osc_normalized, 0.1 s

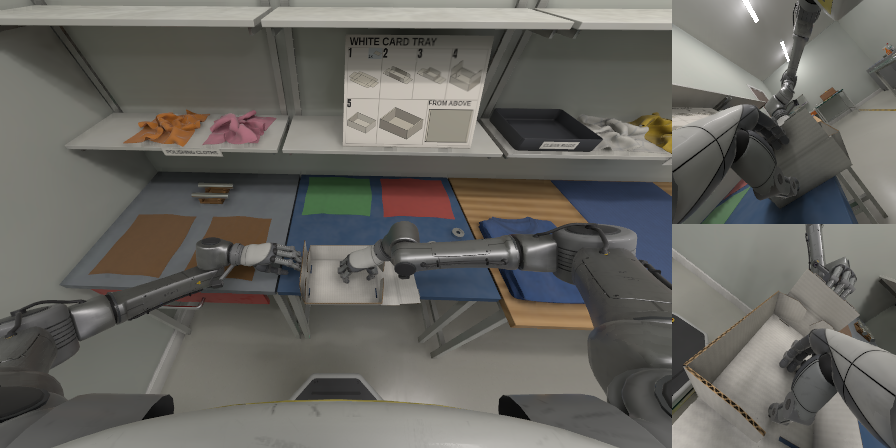R 470 -72 18, 0 0 -100, 0 100 0, 57, tips 13 14 134, 24 87 135, 6 89 135, -11 89 132. L 466 142 87, 0 -70 -72, 1 72 -70, 53, tips 13 -16 134, 25 -85 136, 6 -85 135, -11 -86 131. Base. Head 0 50. Camera 129 1 709, 64 0 -77, 0 -100 0

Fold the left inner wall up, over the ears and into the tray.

[0.000, 0.000, 0.000, 0.000, 0.000, 0.000, 0.18, 0.000, 0.000, 0.000, 0.000, 0.000, 0.000, 0.000, 0.000, 0.000, 0.000, 0.000, 0.000, -0.001, -0.064, -0.013, -0.023, -0.003, -0.001, -0.03, 0.000, 0.000, 0.000, 0.000, 0.000, 0.000, 0.000, 0.000, 0.000, 0.000, 0.000, 0.000, 0.000, 0.000, 0.000, 0.000, 0.000]
